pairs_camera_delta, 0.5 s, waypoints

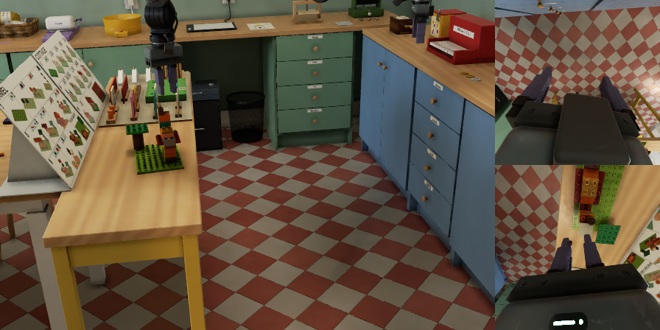R -228 -215 1624, 4 92 40, -87 22 -43, 26. L 635 -476 2133, 4 92 40, -13 40 -91, 94. Base. Camera 1389, -4 -92 -40

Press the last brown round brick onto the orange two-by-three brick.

R: position x=+5 y=+48 z=+123 rotation rx=-0.5 ry=-19.2 rz=-8.2 | L: position x=+0 y=+0 z=+0
